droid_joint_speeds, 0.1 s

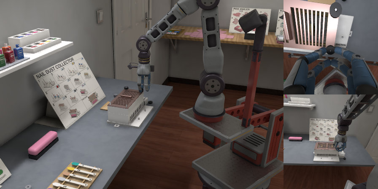R joints 45 2 131 0 47 94, 569 -249 897, -1 1 -100, -74 -67 0, 18, tips 18 -17 147, 18 17 146, -18 7 143, -18 -6 143. Torso joints 276. Base. Camera 1489 954 1530, -55 -73 -40, -80 60 0

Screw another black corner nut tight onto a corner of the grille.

[-0.08, 0.05, -0.06, 0.02, 0.03, 2.26, 0.97, -0.003, -0.027, 0.015, -0.010, 0.029, 0.012, 0.000, 0.033, 0.015, 0.000, -0.030, 0.015, 0.000, 0.000, 0.000, 0.00]
